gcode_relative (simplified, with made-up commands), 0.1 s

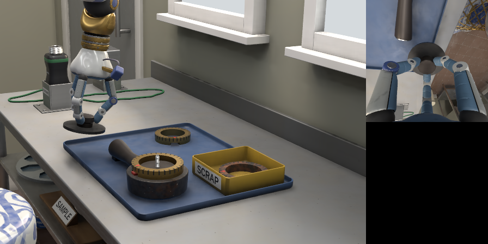R 429 244 98, -17 2 -99, -93 33 16, 30, tips 0 -23 146, 20 11 146, -20 11 146. Camera -74 -945 481, 51 81 -30, 85 -53 1

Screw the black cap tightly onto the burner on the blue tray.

G91 G1 X3.3 Y-19.3 Z5.8 A-0.2 B-0.9 C0.0 S15.0
